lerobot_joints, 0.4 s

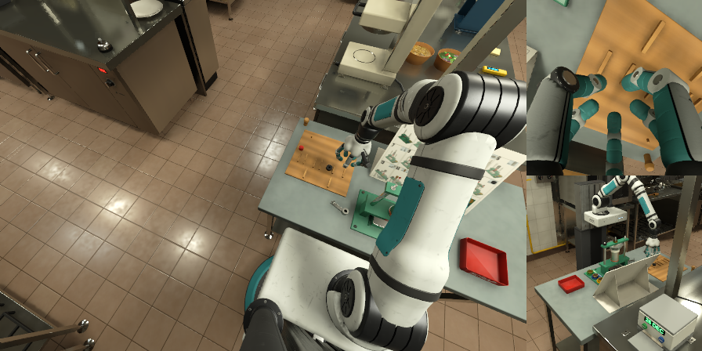R joints -8 42 100 0 38 -57, 600 78 122, 0 0 -100, 43 90 0, 39, tips 0 -28 147, 26 -9 147, 16 23 146, -16 22 147, -26 -8 146. Torso joints 722. Base. Camera 2 214 890, 43 19 -88, 41 -91 0
{"j1.pos": -8.1, "j2.pos": 41.6, "j3.pos": 100.2, "j4.pos": 0.1, "j5.pos": 38.2, "j6.pos": -56.7, "grip.pos": 25, "thumb_x.pos": 0.0, "thumb_y.pos": -27.5, "thumb_z.pos": 146.9, "index_x.pos": 26.0, "index_y.pos": -8.5, "index_z.pos": 146.5, "middle_x.pos": 15.9, "middle_y.pos": 22.5, "middle_z.pos": 146.3, "ring_x.pos": -16.1, "ring_y.pos": 22.3, "ring_z.pos": 146.6, "little_x.pos": -25.9, "little_y.pos": -8.4, "little_z.pos": 146.1, "t1.pos": 722.2, "forward.pos": 0.0, "left.pos": 0.0, "turn_left.pos": 0.0}

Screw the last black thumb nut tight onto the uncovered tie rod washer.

{"j1.pos": -12.1, "j2.pos": 46.9, "j3.pos": 97.8, "j4.pos": -0.3, "j5.pos": 35.3, "j6.pos": -69.3, "grip.pos": 25, "thumb_x.pos": 0.0, "thumb_y.pos": -27.5, "thumb_z.pos": 146.9, "index_x.pos": 25.9, "index_y.pos": -8.9, "index_z.pos": 146.4, "middle_x.pos": 15.8, "middle_y.pos": 22.5, "middle_z.pos": 146.2, "ring_x.pos": -16.2, "ring_y.pos": 22.4, "ring_z.pos": 146.6, "little_x.pos": -25.9, "little_y.pos": -8.1, "little_z.pos": 146.3, "t1.pos": 722.2, "forward.pos": 0.0, "left.pos": -0.1, "turn_left.pos": 0.0}
